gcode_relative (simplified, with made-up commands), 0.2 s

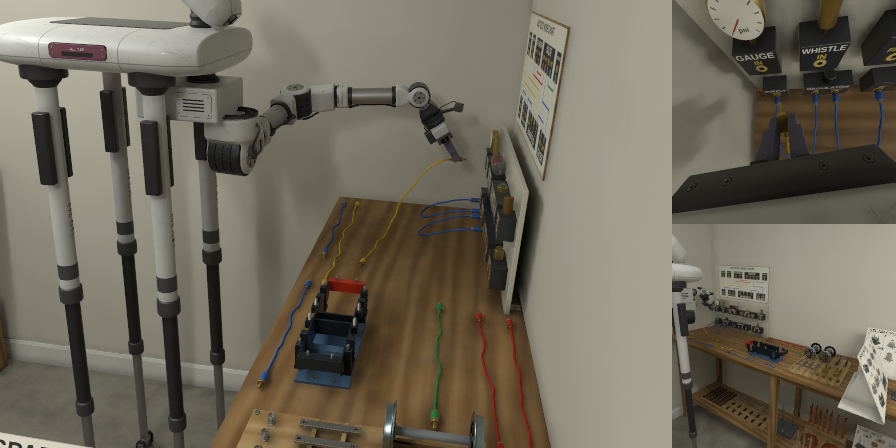R 804 432 207, 56 10 -82, 17 -99 0, 12. Base. Camera 740 -1475 717, -14 92 -37, 98 17 4

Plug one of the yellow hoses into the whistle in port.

G91 G1 X9.0 Y-34.6 Z-0.1 A0.2 B0.2 C-7.0 S0.0
